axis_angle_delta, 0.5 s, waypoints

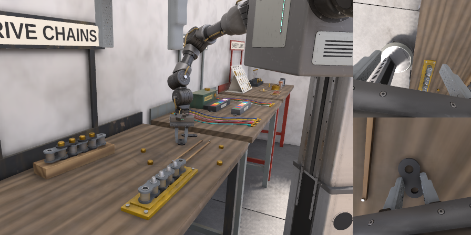R 303 -454 13, 0 0 -100, 100 -5 0, 30. L 481 380 448, -1 0 -100, 77 -64 0, 110. Base. Camera 470 760 440, -11 -96 -25, -99 11 3

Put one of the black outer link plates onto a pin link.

right position: 2.0 4.6 3.6; rotation: 0.03 -0.07 -1.00 3.1; gripper: 0.0
left position: 0.0 0.0 0.0
base: 0.0 0.0 0.0
